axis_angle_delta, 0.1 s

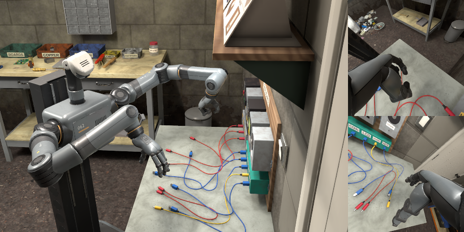R 503 -49 201, 0 0 -100, 100 0 0, 96, tips 17 -13 122, 29 106 123, 6 107 125, -18 107 121. L 445 524 169, 29 35 -89, 93 13 35, 9, tips 17 -28 108, 26 -64 109, 6 -44 75, -13 -40 66. Base. Camera 1256 -959 1002, -52 73 -45, 82 57 -3

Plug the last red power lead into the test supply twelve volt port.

right position: 0.0 0.0 0.0
left position: -2.0 -2.2 0.2; rotation: 0.02 -0.22 0.98 19.2; gripper: 0.9; thumb: 0.0 0.0 0.0; index: 0.0 0.0 0.0; middle: 0.0 0.0 0.0; ring: 0.0 0.0 -0.1
base: 0.0 0.0 0.0
